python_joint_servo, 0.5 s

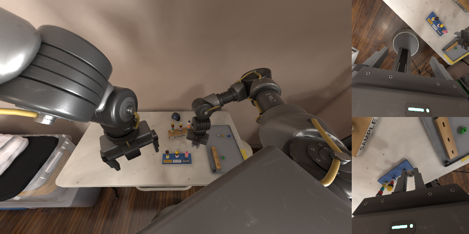R joints 82 48 -115 122 -66 -20 30, 383 -312 139, 0 0 -100, -76 -65 0, 19. L joints 144 -6 -114 126 -35 27 -136, 317 -10 430, 0 0 -100, 0 -100 0, 110. Torso joints 824. Base. Camera 121 -38 779, 60 -32 -73, -47 -88 0
right.servo_j([1.434, 0.836, -1.999, 2.124, -1.152, -0.351, 0.529])
right.gripper.move(0.019)
left.servo_j([2.508, -0.111, -1.990, 2.197, -0.604, 0.479, -2.365])
left.gripper.move(0.110)
torso.move(0.824)
base.move(0.000, 0.000, 0.000)

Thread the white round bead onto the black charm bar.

right.servo_j([1.427, 0.675, -1.978, 2.132, -1.194, -0.355, 0.709])
right.gripper.move(0.000)
left.servo_j([2.508, -0.112, -1.990, 2.196, -0.604, 0.478, -2.365])
